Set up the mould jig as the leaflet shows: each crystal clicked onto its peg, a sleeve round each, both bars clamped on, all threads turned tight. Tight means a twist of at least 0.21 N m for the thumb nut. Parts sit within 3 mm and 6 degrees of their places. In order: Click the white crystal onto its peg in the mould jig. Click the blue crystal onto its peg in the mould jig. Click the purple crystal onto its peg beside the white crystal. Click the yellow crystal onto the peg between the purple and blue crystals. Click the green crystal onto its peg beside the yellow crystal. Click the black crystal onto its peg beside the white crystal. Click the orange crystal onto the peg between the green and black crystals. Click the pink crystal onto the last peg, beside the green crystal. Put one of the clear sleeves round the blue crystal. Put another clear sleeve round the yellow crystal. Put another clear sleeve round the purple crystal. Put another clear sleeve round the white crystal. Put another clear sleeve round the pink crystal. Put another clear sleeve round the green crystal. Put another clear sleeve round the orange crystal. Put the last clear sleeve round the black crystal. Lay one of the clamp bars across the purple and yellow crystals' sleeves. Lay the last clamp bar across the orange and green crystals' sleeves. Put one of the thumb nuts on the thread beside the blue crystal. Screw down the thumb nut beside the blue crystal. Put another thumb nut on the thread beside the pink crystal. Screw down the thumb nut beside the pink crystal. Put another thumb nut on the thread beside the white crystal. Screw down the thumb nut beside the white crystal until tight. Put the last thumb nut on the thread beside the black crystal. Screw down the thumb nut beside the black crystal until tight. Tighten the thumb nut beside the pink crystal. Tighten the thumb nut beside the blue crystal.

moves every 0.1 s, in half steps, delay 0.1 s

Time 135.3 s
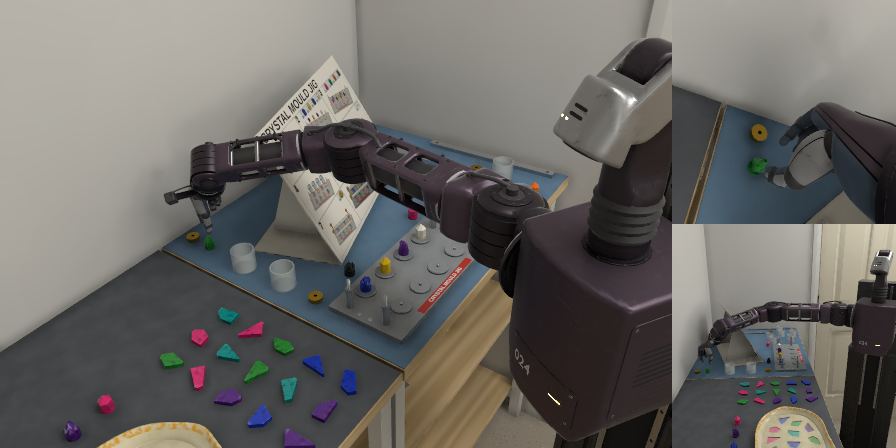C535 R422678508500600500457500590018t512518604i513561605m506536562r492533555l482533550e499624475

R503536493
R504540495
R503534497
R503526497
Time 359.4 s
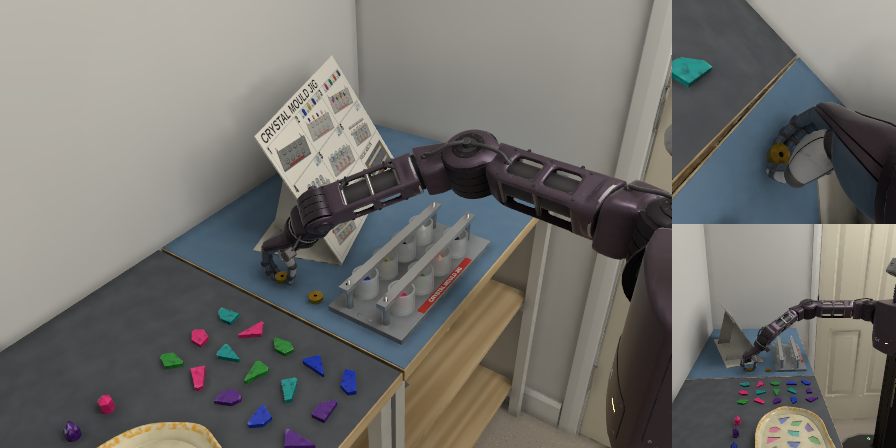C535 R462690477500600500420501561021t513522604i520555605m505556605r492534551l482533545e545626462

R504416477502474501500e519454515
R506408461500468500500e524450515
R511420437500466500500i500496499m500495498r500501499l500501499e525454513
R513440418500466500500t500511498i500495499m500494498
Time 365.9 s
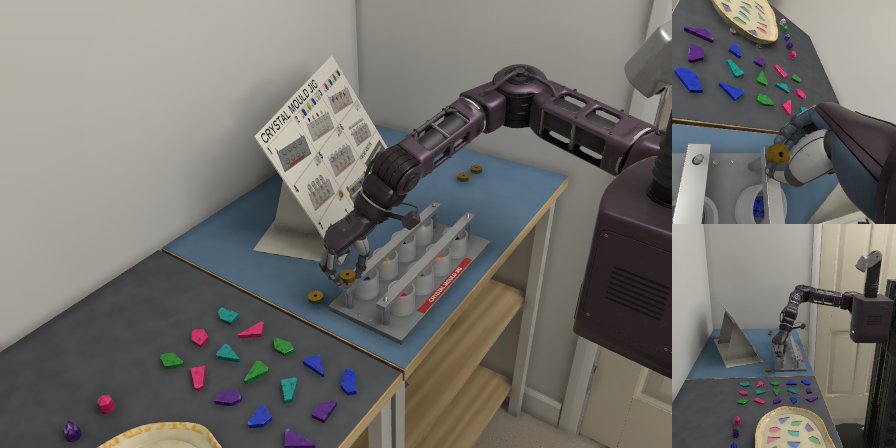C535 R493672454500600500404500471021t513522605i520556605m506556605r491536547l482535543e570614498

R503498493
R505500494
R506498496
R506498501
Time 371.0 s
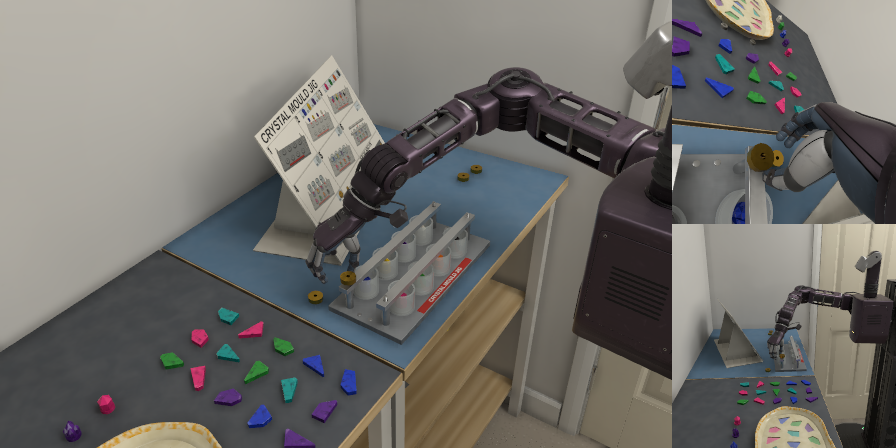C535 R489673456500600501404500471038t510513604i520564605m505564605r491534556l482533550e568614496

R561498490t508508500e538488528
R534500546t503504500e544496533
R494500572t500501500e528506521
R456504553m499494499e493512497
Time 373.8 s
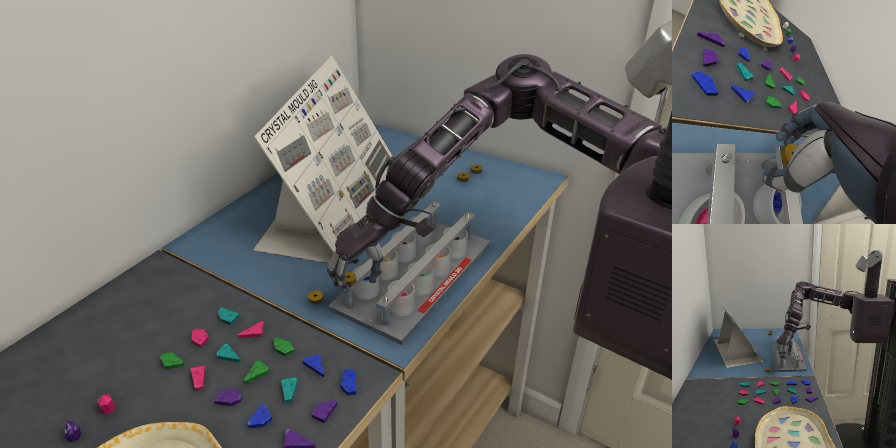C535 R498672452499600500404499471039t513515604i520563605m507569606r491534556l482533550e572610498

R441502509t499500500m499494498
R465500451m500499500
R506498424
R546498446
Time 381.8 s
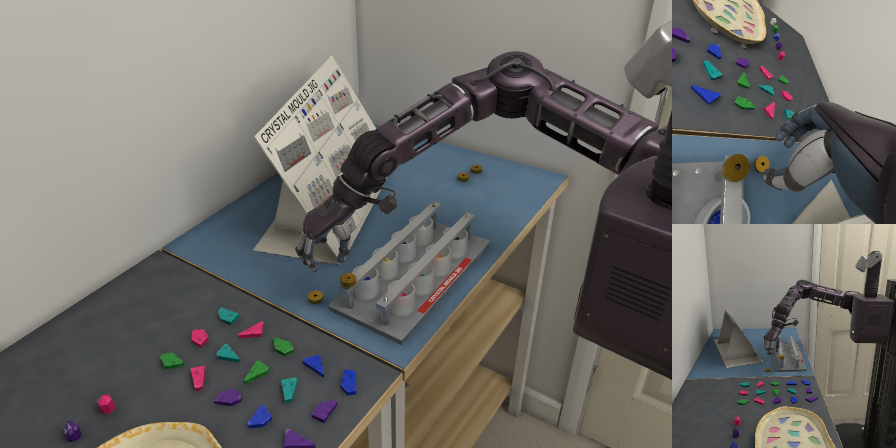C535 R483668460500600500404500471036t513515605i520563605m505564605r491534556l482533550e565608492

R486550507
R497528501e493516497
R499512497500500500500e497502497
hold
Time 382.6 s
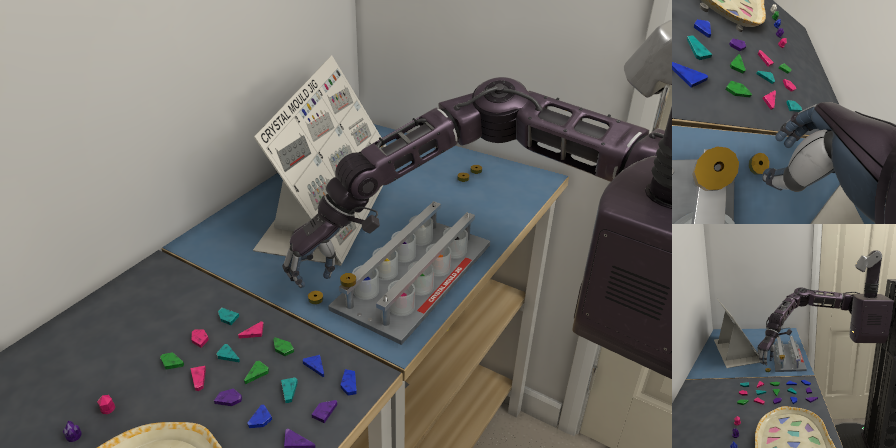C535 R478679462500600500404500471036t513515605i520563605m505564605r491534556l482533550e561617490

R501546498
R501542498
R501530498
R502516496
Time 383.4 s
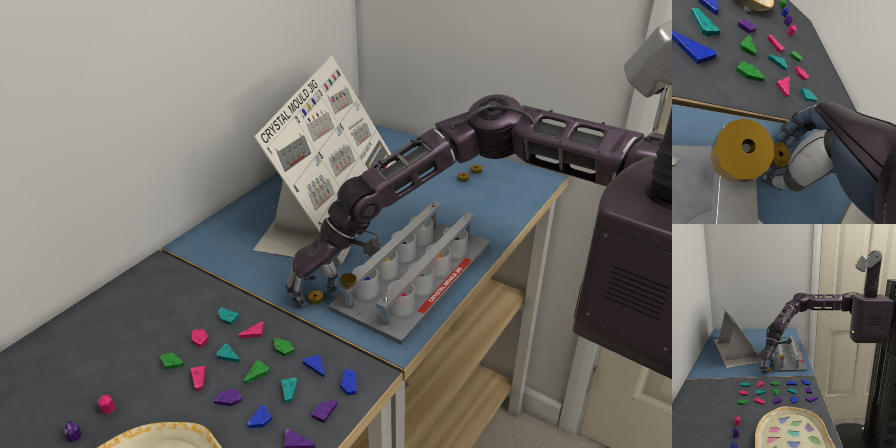C535 R478690462500600500404500471036t513515605i520563605m505564605r491534556l482533550e560623489

Ri500494500m500495500
Rt500505500i500494500m500495500
Ri500494500m500495500
Rt499505500i500494500m500495500
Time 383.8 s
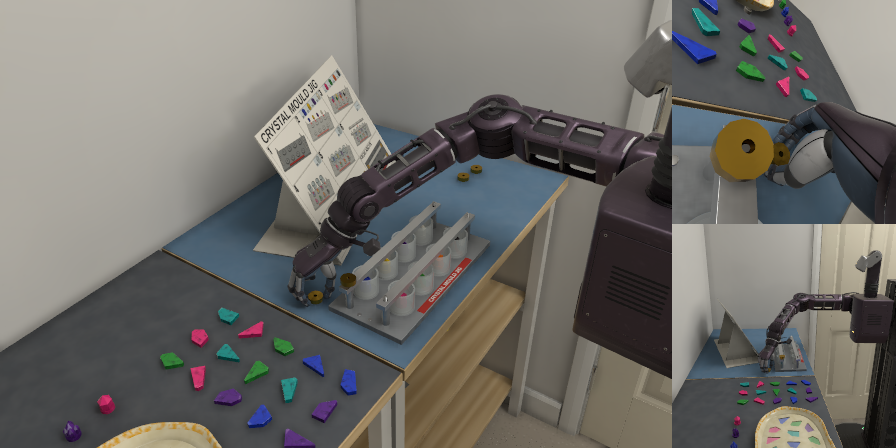C535 R478690462500600500404500471024t513520605i520556606m505557605r491534556l482533550e560623489

R501500498t500501500i499498500m500499500
Rt500507498i499497499m500498499r500500499
Rt501512497i499495498m500497498r500500497l501500498
Rt501514496i499493498m500495498
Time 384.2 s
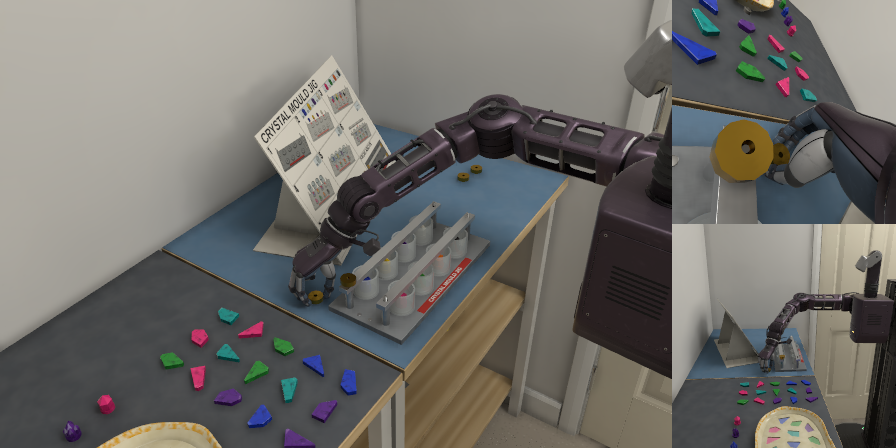C535 R478690462500600500404500471022t513521605i520555606m505556605r491534555l482533550e560623489

Ri499493498
Ri499492498m500494498r500500498l501500498
Rt501510498m500495498r500500498
Rt501508498i499493498r500500498l500500498
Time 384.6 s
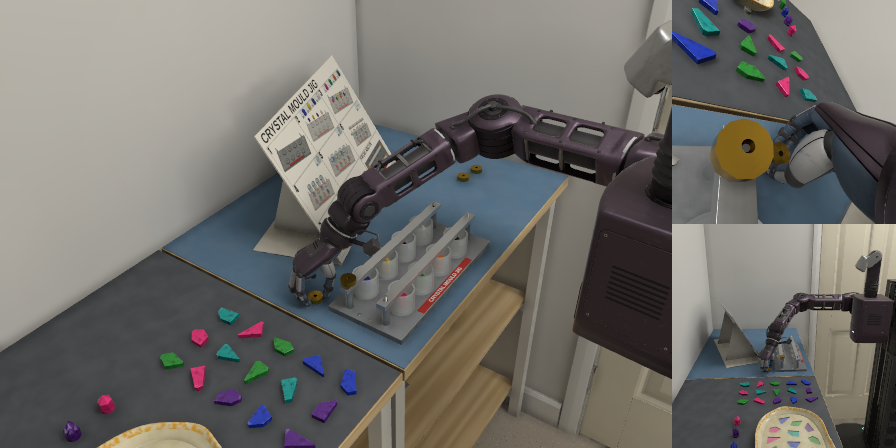C535 R478690462500600500404500471021t513522604i520555606m505556605r491534552l483533547e560623489

Rm500496499r500500498l500500498
R501494498r500500498
R502468496502496501500t502510498i499494499r500500498l500500498
R504436495502490501500e510462507
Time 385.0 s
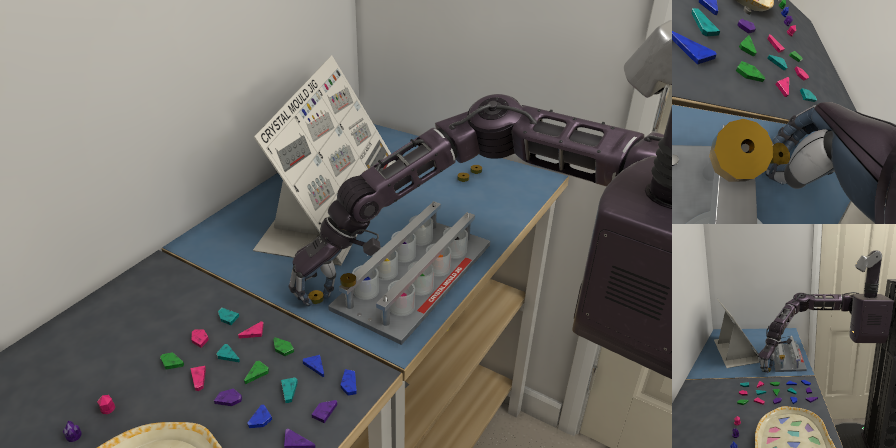C535 R478689462500600500404500471021t512521604i520555605m505555605r492534550l482533545e560623489

R513410491500486500500e517450512
R525400483500484500500r500501499l500501499e524444515
R544404471500482500500
R562422460500482500500t501511497i499493497m500495498r500501499
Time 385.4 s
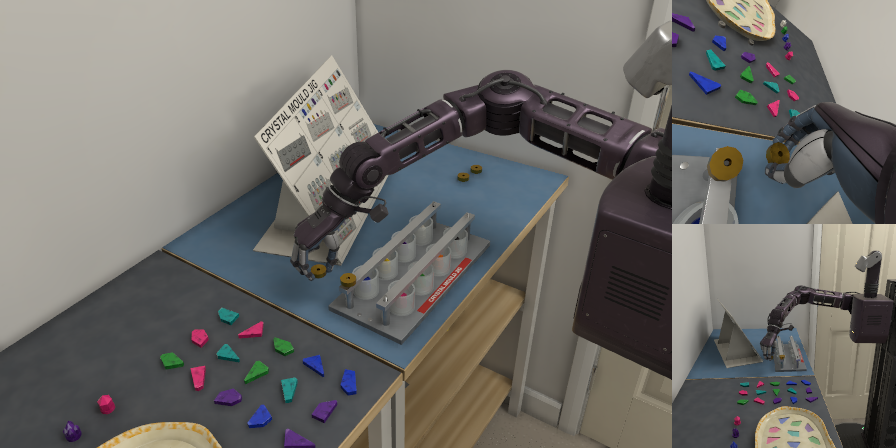C535 R482671460499600500408500462021t513522605i520555606m505555605r492534549l482534544e563614491

R578452449500484500500t501513497i499492497r500501499l500501499
R588478441498482499500e541458521
R591502440499482497500r500501499
R581518447499484497500
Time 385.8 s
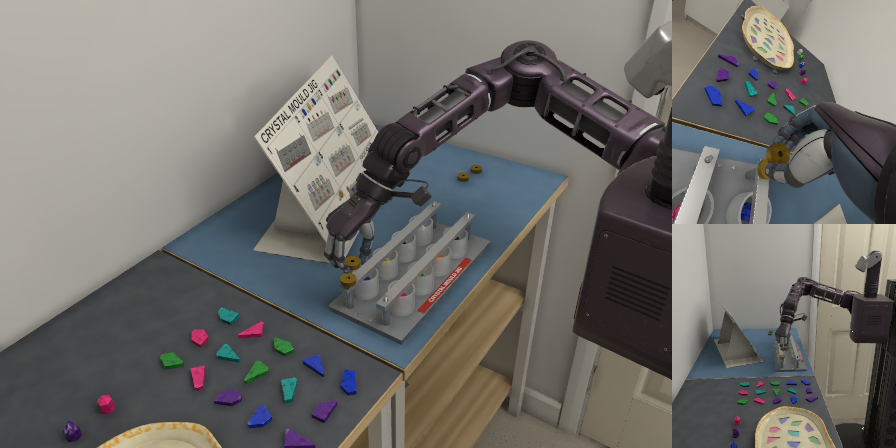C535 R498662450499600500413499450021t513522605i521555605m505555605r492535548l482535543e572603496

R560534459501488498500
R536538474500490500500
R515528487t501511497i498493498
R504510495t501509498i498494499m500497499
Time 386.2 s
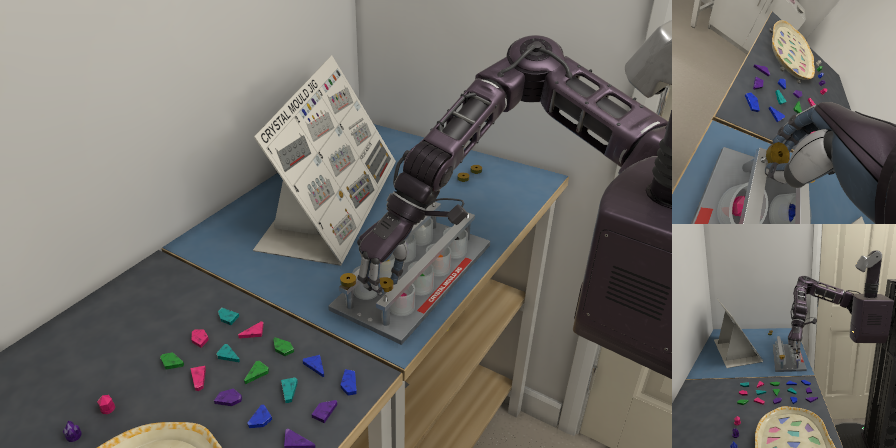C535 R509669443499600501418499443021t513522605i521555605m505555605r492536547l482535543e575602498

R502502496499500497500
Ri499494499
hold
hold
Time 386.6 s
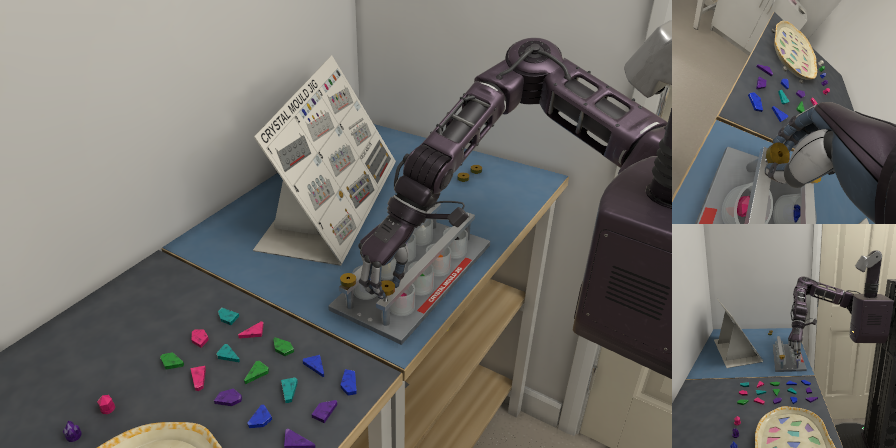C535 R509669442500600500418500443021t513522605i520555606m505555605r492536547l482535543e575603498

R499506497
R497512497
R496512498
R498510499
R501506498
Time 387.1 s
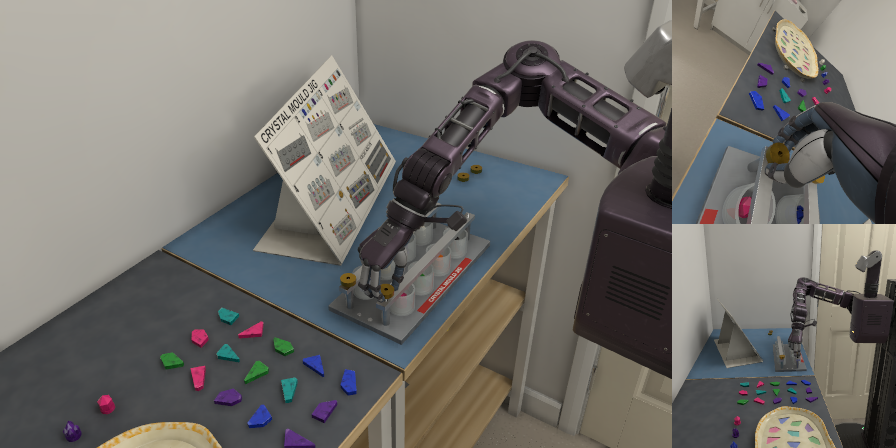C535 R508671442500600500418500443021t513522605i520555606m505555605r492536547l482535543e574605498

hold
hold
hold
R499502497
R499504497
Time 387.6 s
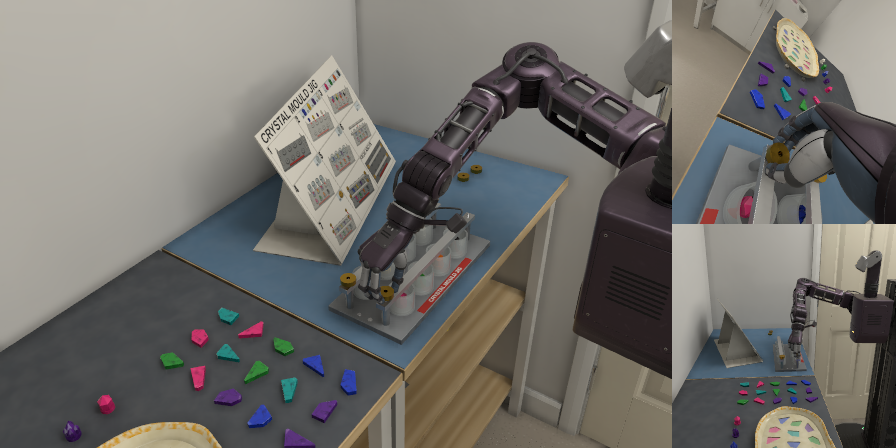C535 R509672443500600500418500443021t513522605i520555606m505555605r492536547l482535543e574605498

hold
Rt500507498i499495498m500497499
R502500496t500502500i500498500m500499500
Rt500499500i500501500m500501500
Rt500497500i500503500m500503500
Rt500495500i500505500m500505500
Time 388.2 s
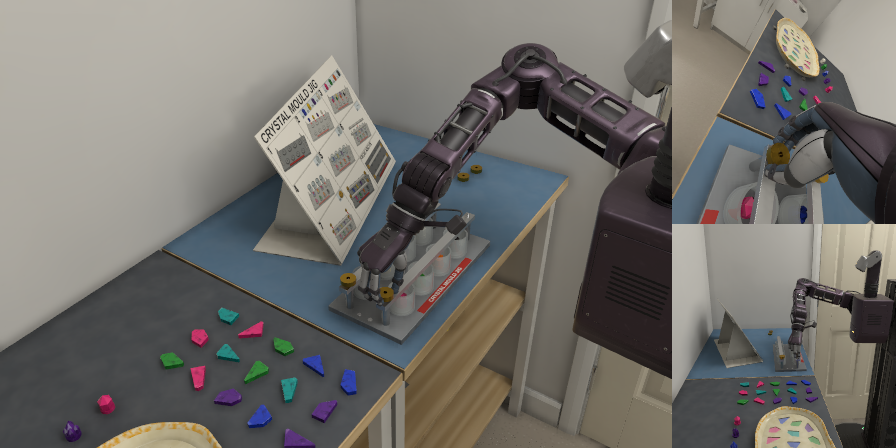C535 R508673442500600500418500443024t513520605i520556606m505556605r492536547l482535543e574606498

Rt500493500i500510500m500509500r500500501l500500502
Rt500496500i500507500m500506500r500498505l500499503
Ri500503500r500499504l501498505
Rl500499503
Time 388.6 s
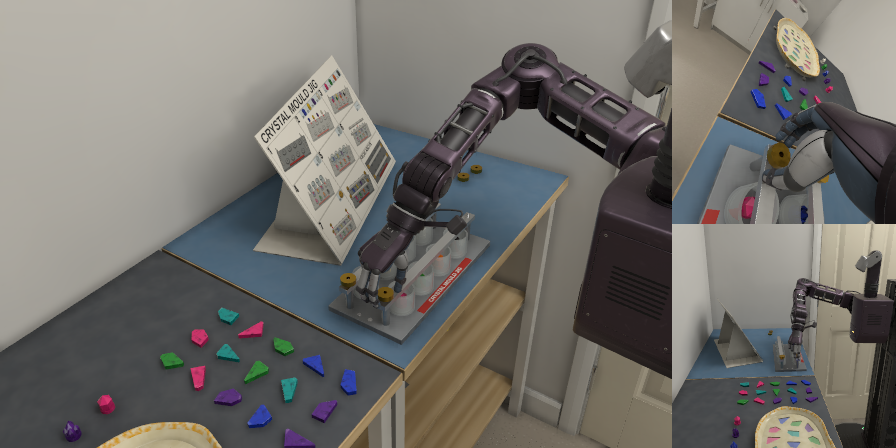C535 R509673442500600500418500443037t513514605i520565606m505564605r492535550l481534545e574606498

Rr500498503l500500503
Ri500500499r500498503l500500502
Rr500499503
R501500498r500501502l501499502
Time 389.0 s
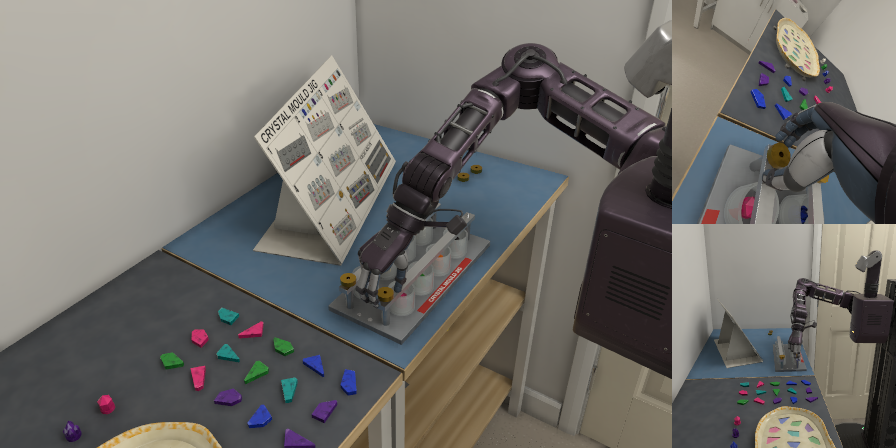C535 R509673442500600500418500443037t513514605i520564605m505564605r492533554l482533549e574606498

Rr500501501l501500501
Rr500501501
R501498498
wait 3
R487498514
R475498526e501506503
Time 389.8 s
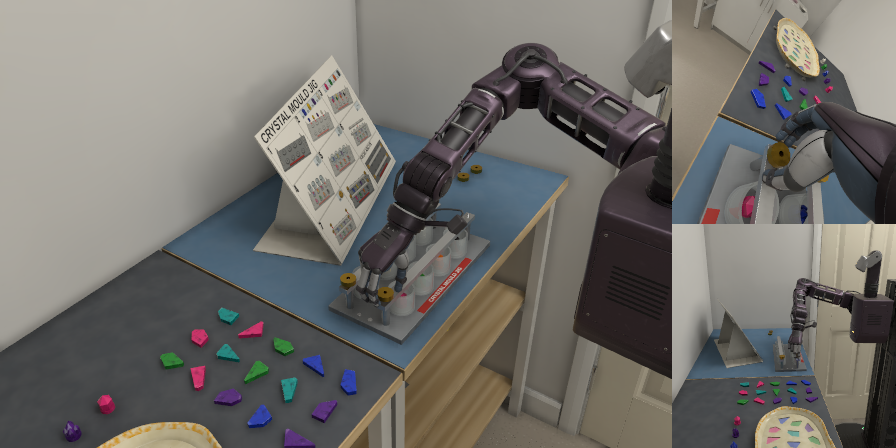C535 R509673442500600500418500443037t513514605i520564605m505564605r492534555l482533550e574605498

R467500514e488504492
R473500486
R502500451502500501500
R538498436
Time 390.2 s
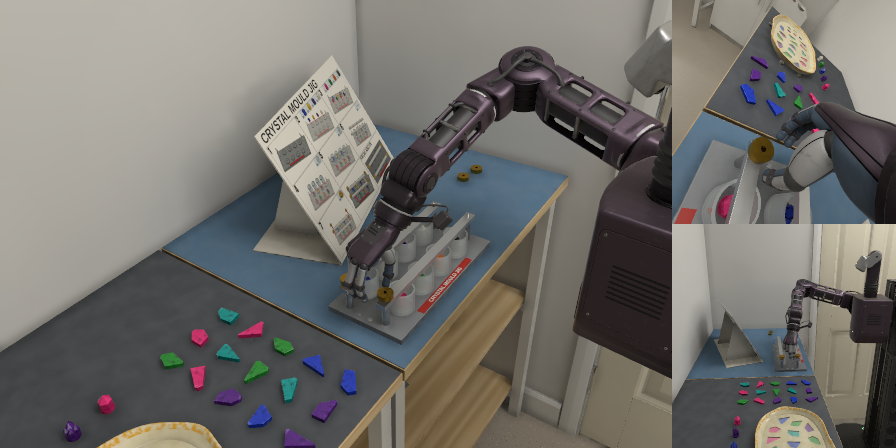C535 R503673445500600500418500443037t513514605i520564605m505564605r492534555l482533550e572606497

R562498464t503502500
R560498507t509508500
R517500554t503504500
R471502568t501501500
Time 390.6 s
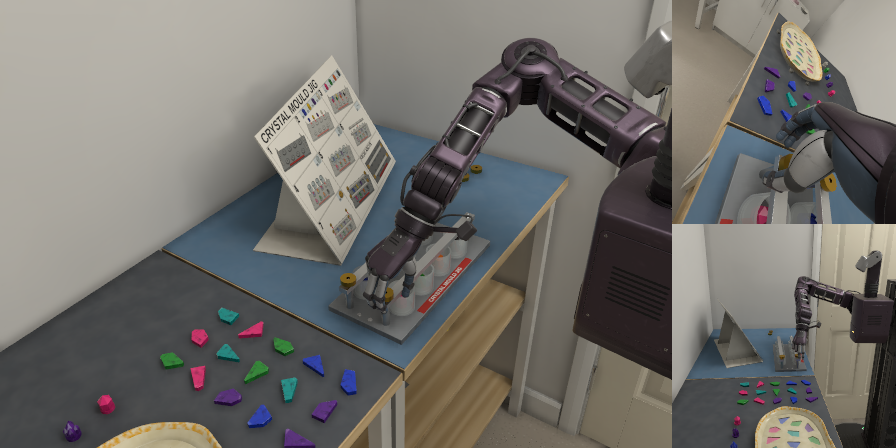C535 R513672439499600501418500443038t512514605i520564605m505564605r492534555l482533550e574603498

R441502535t499500500m498494499e484510493
R441502489i498494500m499494499e455504469
R482500443m500498500
R528498429i500499500
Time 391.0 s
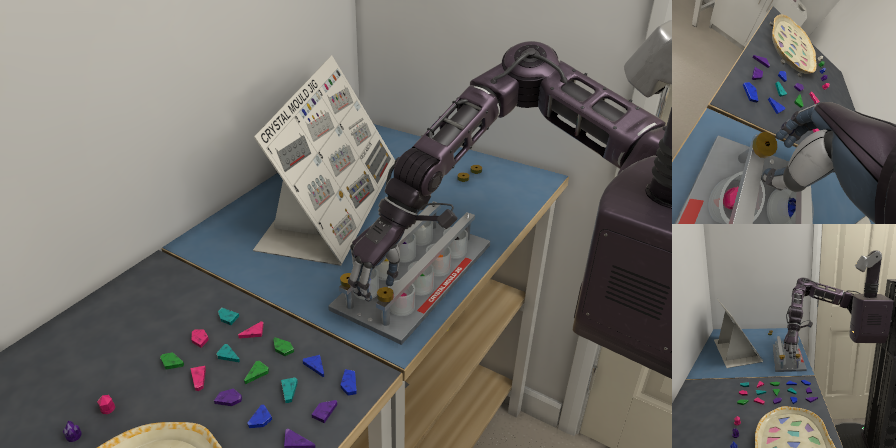C535 R504673446500600500418500443036t513515604i520565605m505564605r492534555l482533550e572605497

R560498464m500501500
R562498508t509507500
R517500554
R470500567t501501500
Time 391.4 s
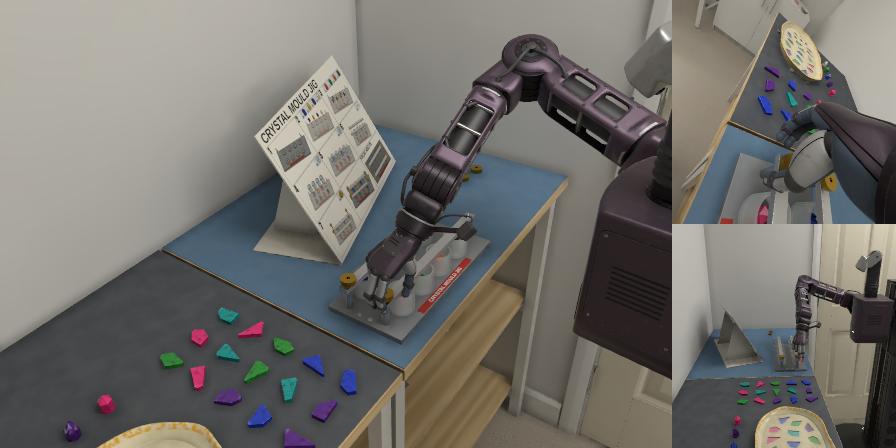C535 R513672439500600501418500443037t512514604i520563605m505564605r492534555l482533550e574601497

R441502535m499494499e484510493
R441502489i498495500m499494499e457504470
R482500443i499497500m500498500e461498469
R528498429e484496486
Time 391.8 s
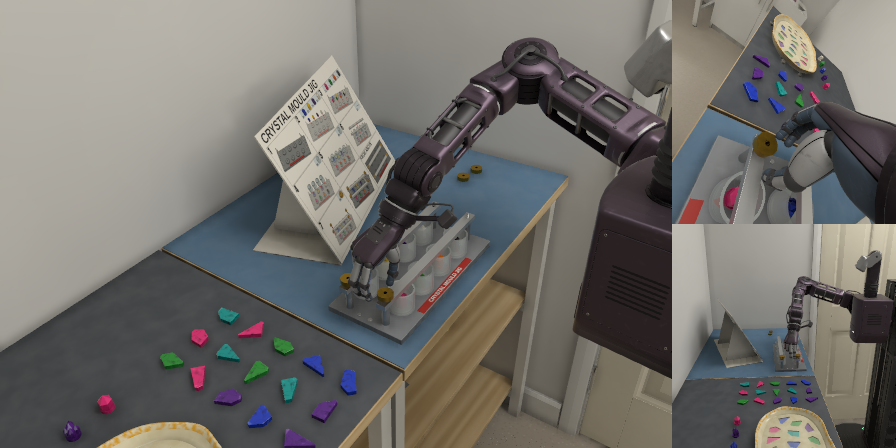C535 R504673446500600500418500443037t513515604i520564605m505564605r492534555l482533550e572603496

R559498465
R559496509t508508500m500501500
R518500552
R470502566t500501500
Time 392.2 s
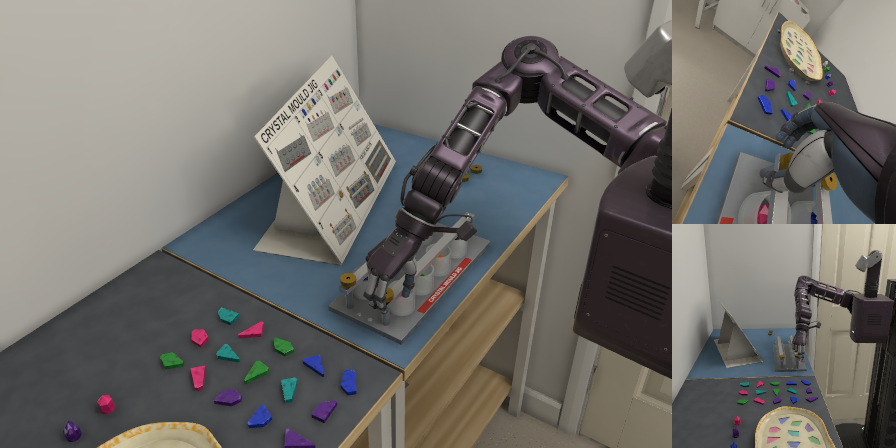C535 R513672439500600501418500443037t512514604i520563605m505563605r492534555l482533550e574602497

R441504535m499495499
R441502491m499493499e460508473
R481500445m500498500e460482462
R528498429
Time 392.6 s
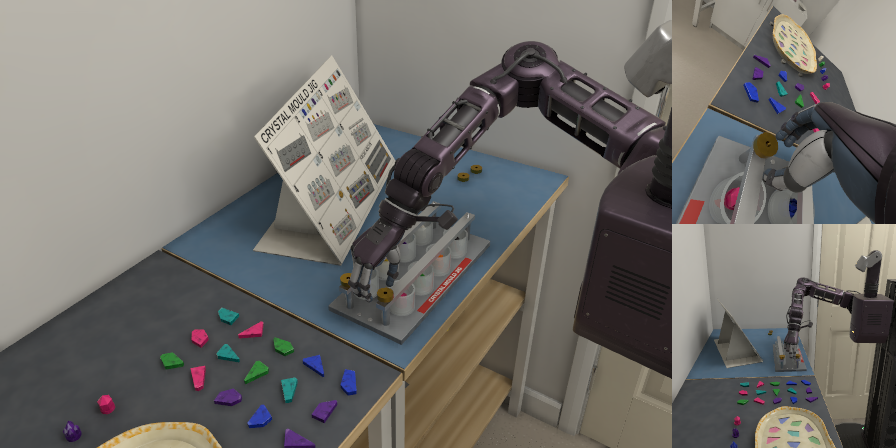C535 R504673445500600500418500443036t513515604i520564605m505564605r492534555l482533550e572605497

R560498464m500501500
R562498508t510507501
R519500555t504504500
R470502566t501501500
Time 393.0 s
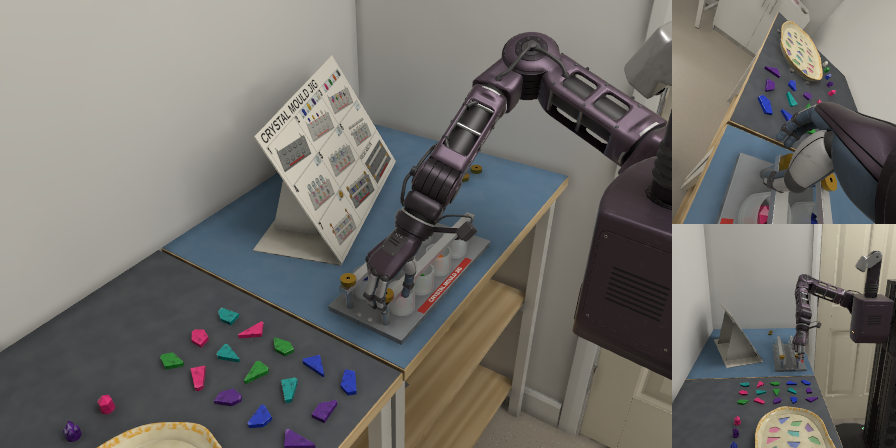C535 R513673439500600501418500443037t512514604i520563605m505564605r492534555l482533550e574600496

R439502534m498494499e480512491
R441502491m499493499e461510476
R483500444m500498500e465506475
R529500430e483494484
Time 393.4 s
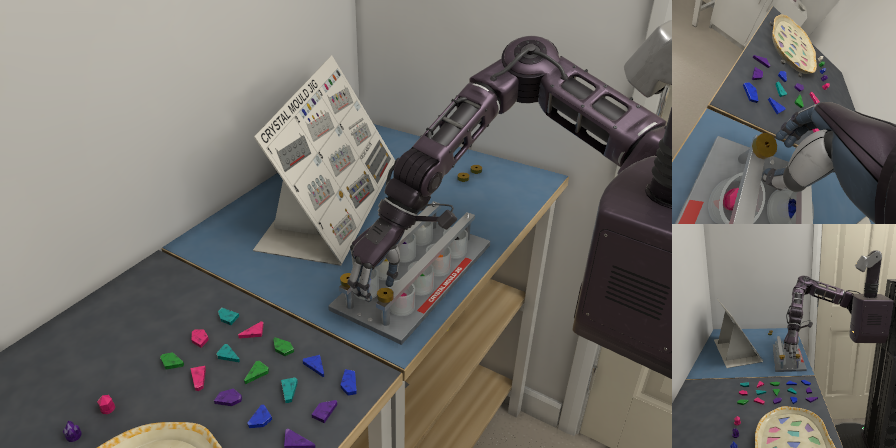C535 R504673446500600500418500443036t513515604i520564605m505564605r492534555l482533550e572602496

R558498463m500501500
R558498508t508507500m500501500
R517500554t502503500
R471500568
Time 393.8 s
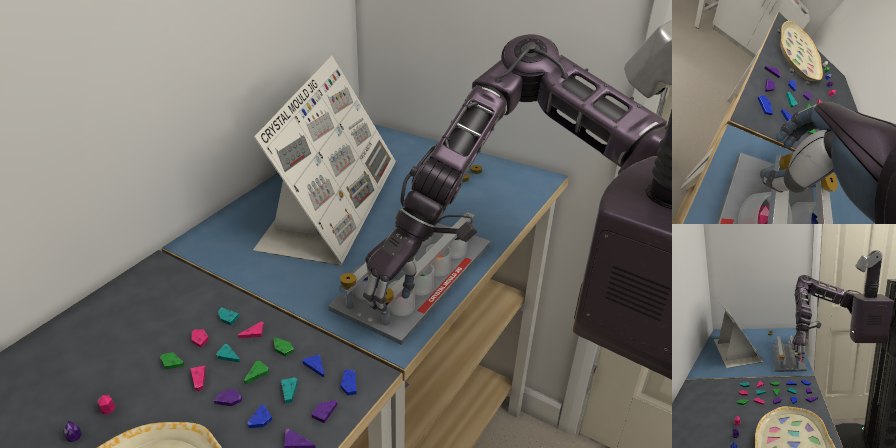C535 R513673439500600501418500443037t513514604i520563605m505563605r492534555l482533550e574601497

R440502536
R441502489m499494499e458508472
R482500443m500498500e459486464
R528498427e483492484
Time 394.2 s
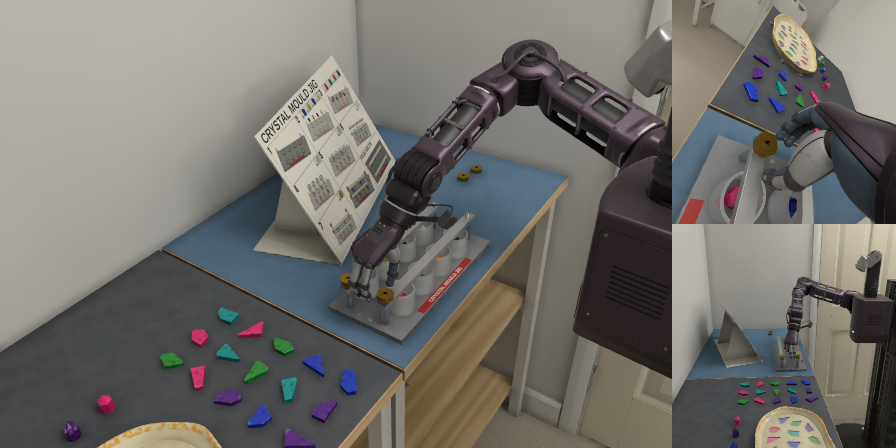C535 R504673446500600500418500443036t513515605i520564605m505564605r492534555l482533550e572604496

R558498463e517498512
R559498511t508508500e544498533
R517500554t502503500
R470500566m500501500
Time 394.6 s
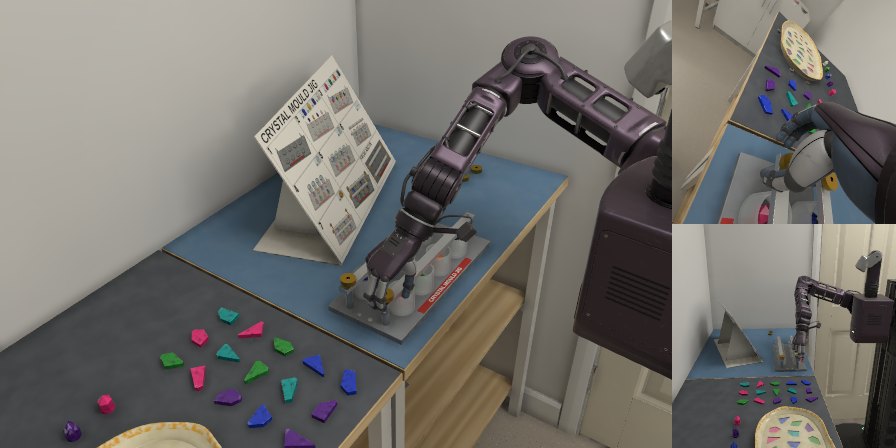C535 R513673439500600501418500443036t512514605i520563605m505563605r492534555l482533550e574602497

R441502535m498495499
R441502491m499494499
R483502444m500498500e461486465
R528498429e480468471
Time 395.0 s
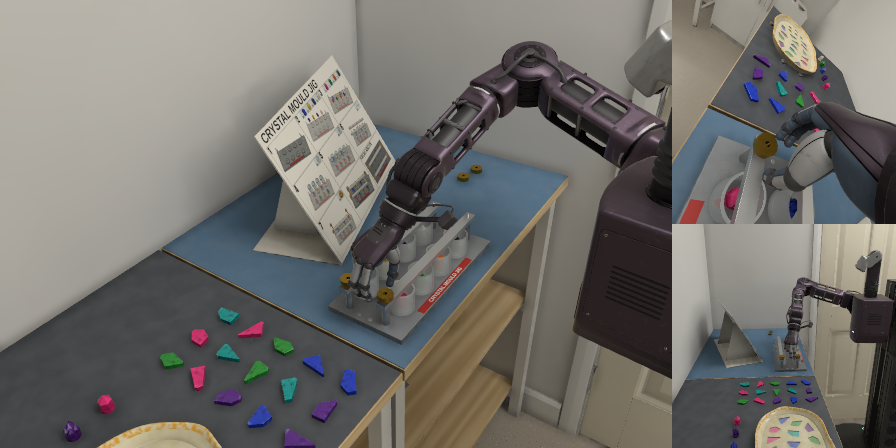C535 R504673446500600500418500443036t513515605i520564605m505564605r492534555l482533550e572605497

R558498463e513472499
R559498509t508507500m500501500e540486527
R519500555
R471500568t500501500
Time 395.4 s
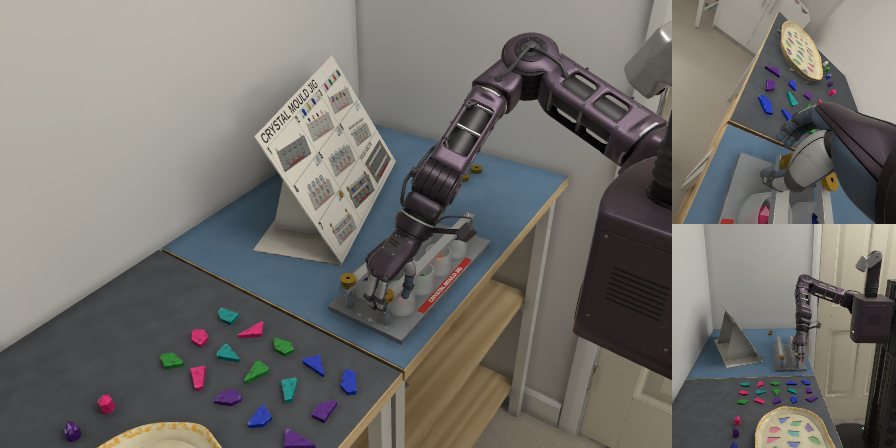C535 R513673439499600501418500443037t512514605i520563605m505563605r492534555l482533550e574600496

R438502536m498494499
R439502490m499493499
R482502443m500498500e463508475
R528498429e483494484
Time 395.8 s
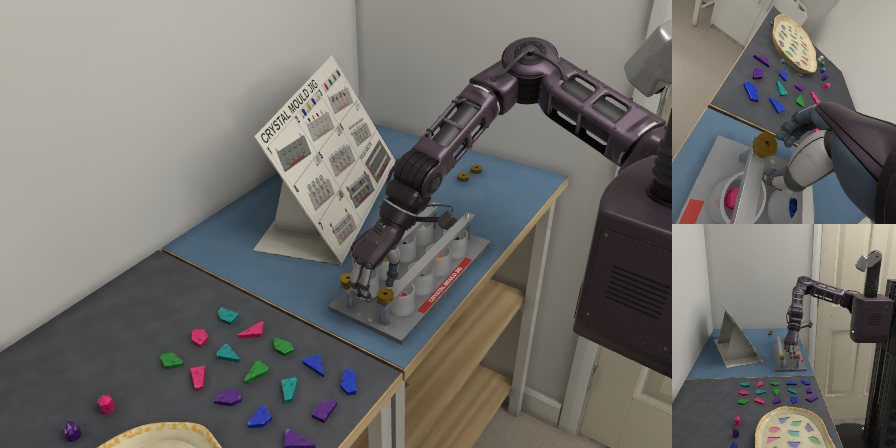C535 R504673446500600500418500443036t513515605i520564605m505564605r492534555l482533550e572603496

R558498463e515488507
R559496509t509507500e542488528
R518500552e540498529
R472502566t501501500e519510517
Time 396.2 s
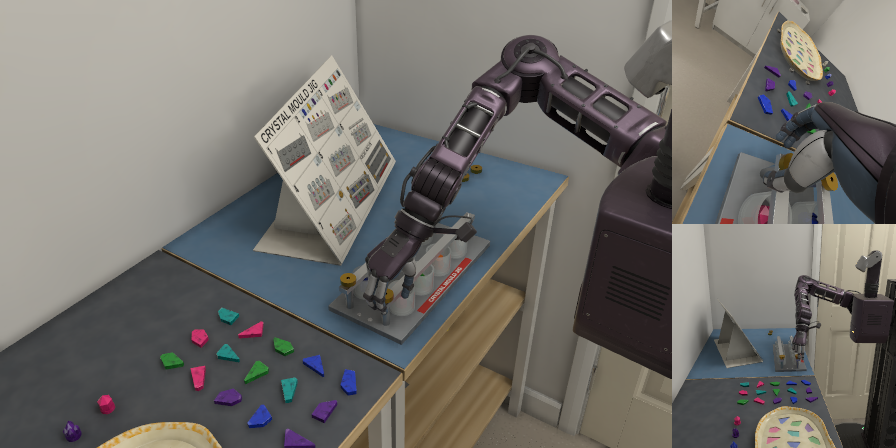C535 R513673439500600501418500443037t512514605i520563605m505563605r492534555l482533550e574601497

R441502535m498494499e485516495
R441502491m499494499e458510472
R482500443m500499500e462490468
R528500429e483492484
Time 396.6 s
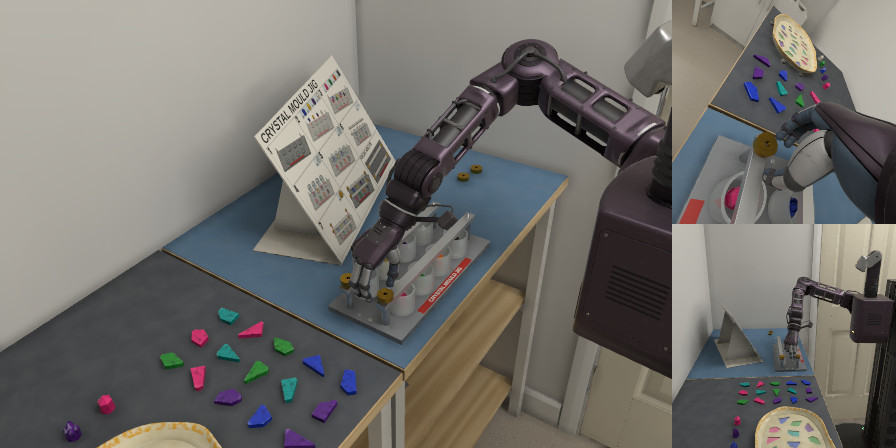C535 R504673446500600500418500443036t513515604i520564605m505563605r492534555l482533550e572603496

R558498463e517498512
R559498511t508508500e542500532
R517500554t502503500
R472500566
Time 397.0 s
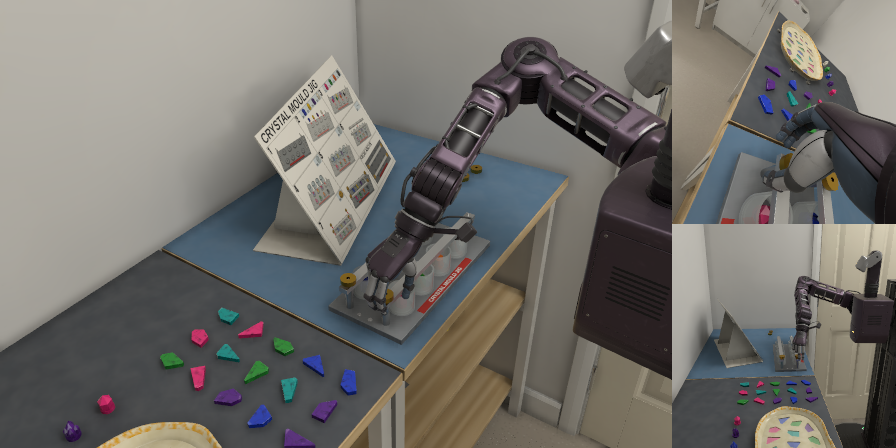C535 R513673439500600501418500443037t512514605i520563605m506563605r492534555l482533550e574602497

R453502545
R463502510m498493499
R491502476m499498500
R515500463m500500499
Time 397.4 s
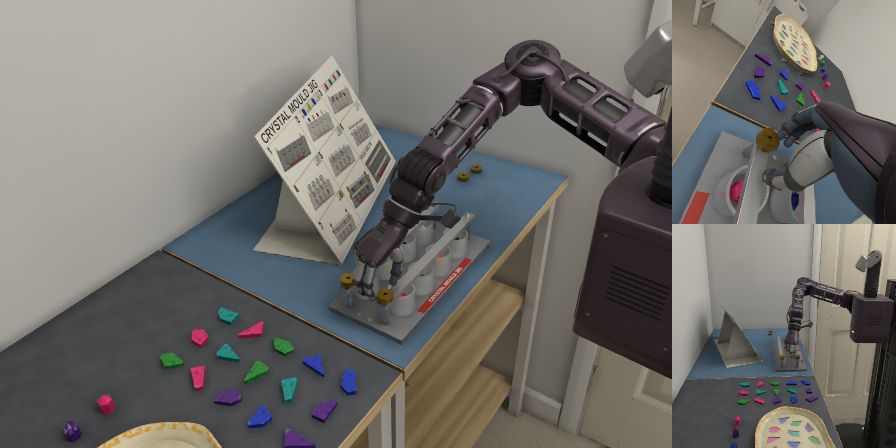C535 R507673447500600500418500443036t513515605i520564605m505564606r492534555l482533550e574605499

R517500472m500501500e497484492
Re498490495
hold
hold
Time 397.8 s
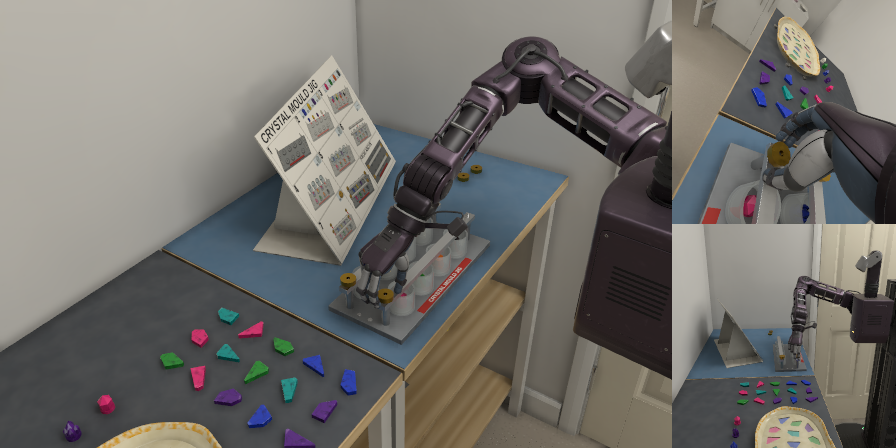C535 R509674443500600501418500443036t513515605i520563605m505564605r492534555l482533550e573602497

hold
R488498512
R476496524
R468498512
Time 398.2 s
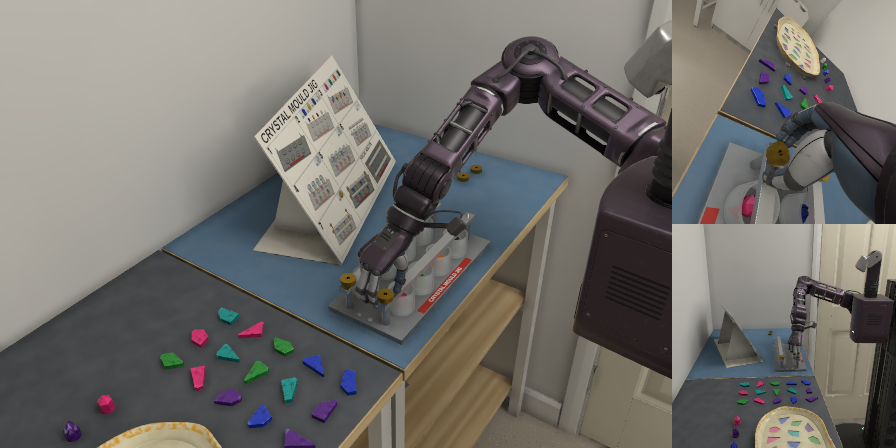C535 R508673444500600500418500443036t513515605i520563605m505564605r492534555l482533550e573603497

R473500486
R504500451500500500500
R538498436e488466477
R560498464e515468500
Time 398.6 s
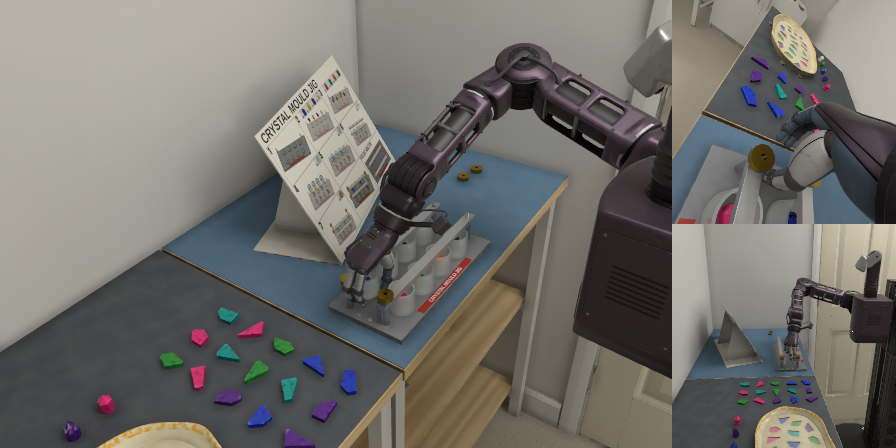C535 R504673442500600500418500443038t509514604i520563605m505564605r492534555l482533550e570603495

R559498509t509508500e539484524
R517500554t503503500
R472502566t500501500
R441502535m499494499
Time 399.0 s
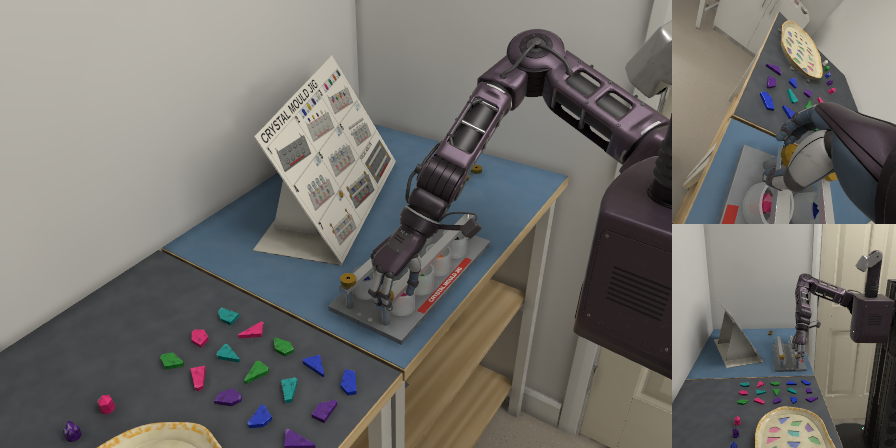C535 R513673442499600500418499443038t513515604i520563605m506569606r492534555l482533550e575599497

R441502489m500494499
R482500443m500499500e462506472
R529500430e485492484
R558498463t503501500e516486507
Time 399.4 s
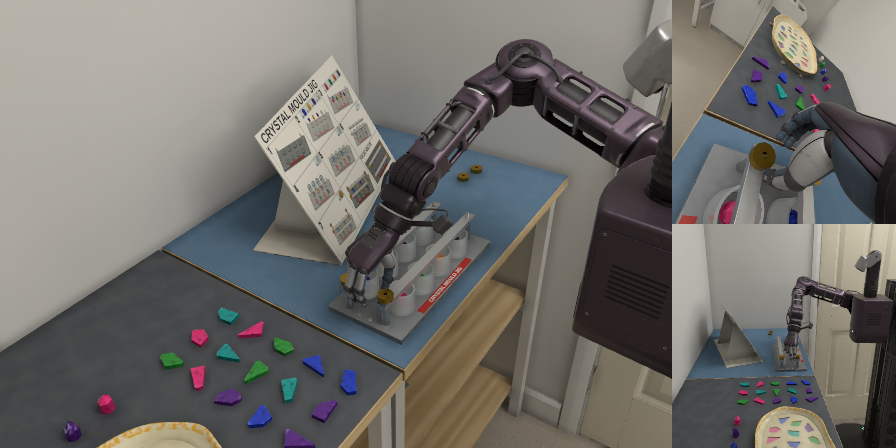C535 R504674442500600500418500443037t510514604i520564605m505563605r492534555l482533550e570602494

R559496509t509507500e540488527
R517498554t503503500
R473500569
R453504545m499494499
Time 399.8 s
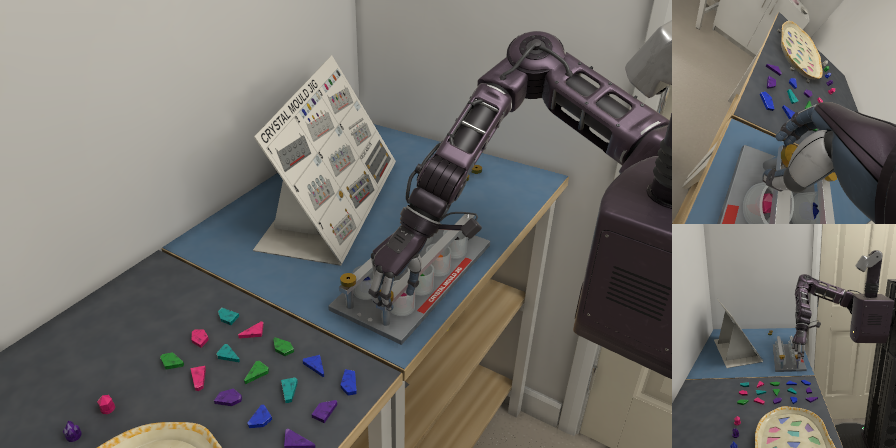C535 R513673442499600500418499443039t513515604i520563605m507569606r492534555l482533550e575601498

R463504510m499493498
R491500476i499495500m500498499
R515498463i500499500e490480484
R518498471m500501500e493480486
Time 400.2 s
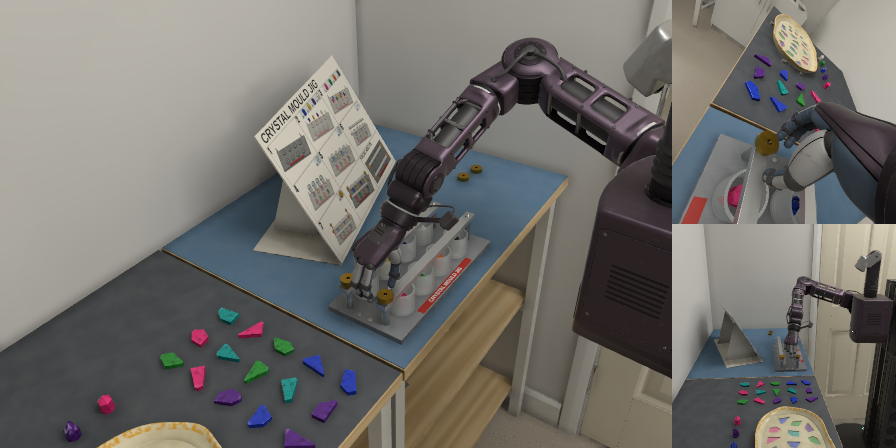C535 R507674446500600500418500443035t513515605i520563605m505563605r492534555l482533550e573603497

hold
hold
hold
hold
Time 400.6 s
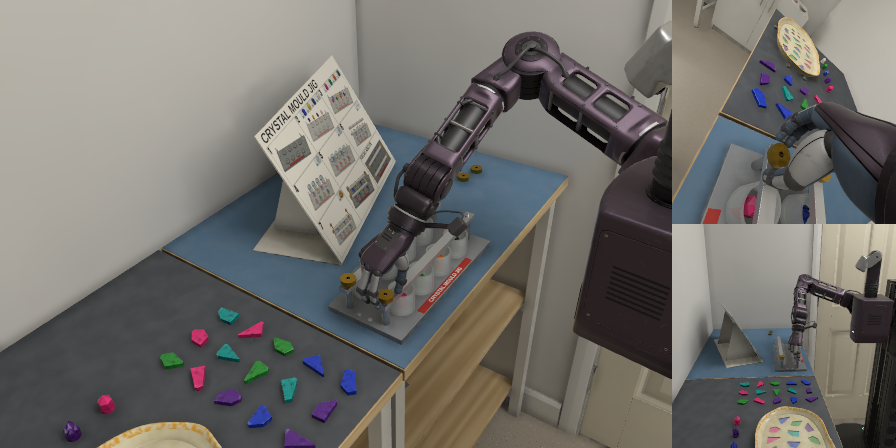C535 R509673442500600500418500443036t513515605i520563605m505564605r492534555l482533550e573600495

R500472500
R505446509500502500500
R521456542500510500500
R537482578500518500500e570488538
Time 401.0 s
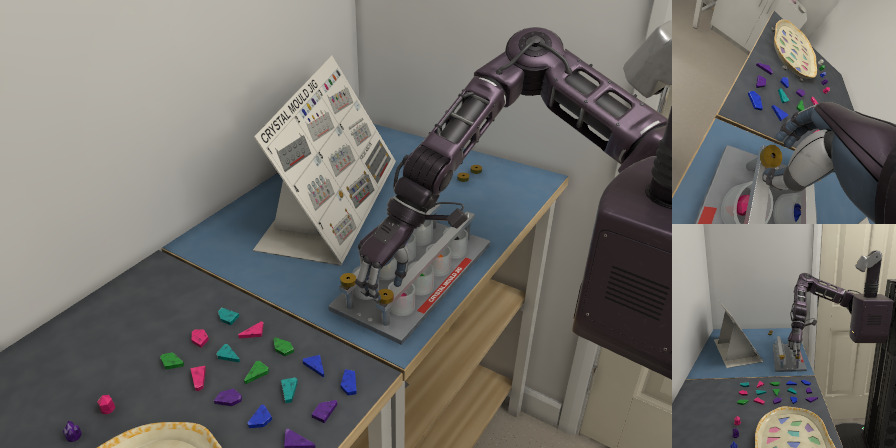C535 R509668443500600500417500444036t513515605i520563605m505564605r492534555l482533550e575597496

R547498600500522500500e583498544
R547500605500522500500e589504542
R546500602501522498500e587510537
R546500602501524498500e587512530
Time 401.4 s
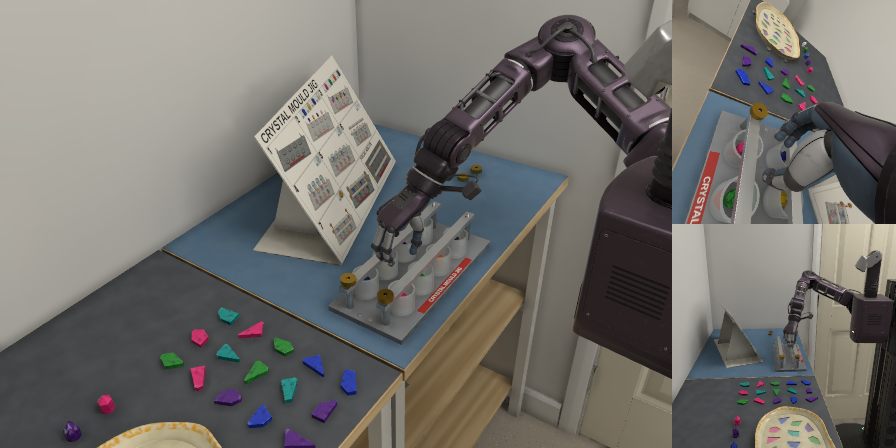C535 R518666462499600500410499456036t513515605i520563605m505564605r492534555l482533550e591597505

R545500599501524498500e585514525
R546500602500522500500e583518520
R546498602500522500500
R546500602503522499500e579532514
